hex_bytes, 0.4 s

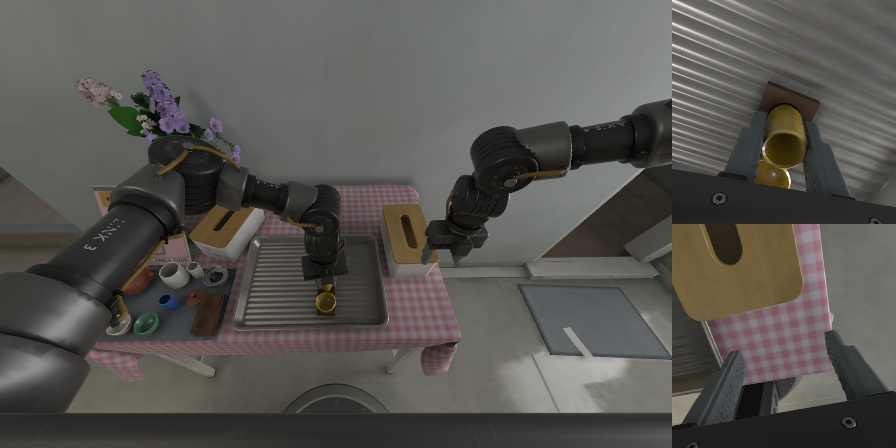R 257 516 323, 0 100 0, 100 0 4, 68. L -28 636 319, 0 100 0, 98 0 17, 30. Base. Head 0 50. Camera 677, 0 77 64, 100 0 0

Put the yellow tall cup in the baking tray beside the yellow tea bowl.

80080080080080080060F7F68007F98008008005C1800800800800800
